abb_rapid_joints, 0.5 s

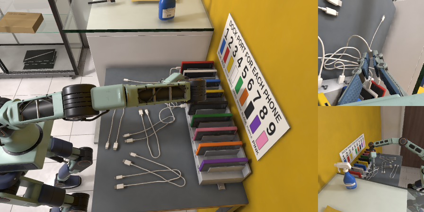R joints 19 59 40 52 14 89 -34, 610 175 105, -27 71 -65, -54 45 72, 11. Torso joints 266. Base. Camera 502 -477 802, 9 61 -79, 99 -10 4
MoveAbsJ [18.5,58.8,40.5,51.6,14.4,89.3,-33.6], vmax, fine, tool0;
g_MoveTo 10.8;
Set_torso [266.2];
Set_base [0.0,0.0,0.0];

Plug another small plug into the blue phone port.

MoveAbsJ [32.5,59.7,44.4,69.3,32.0,71.2,-27.7], vmax, fine, tool0;
g_MoveTo 0.0;
Set_base [0.1,0.0,0.0];
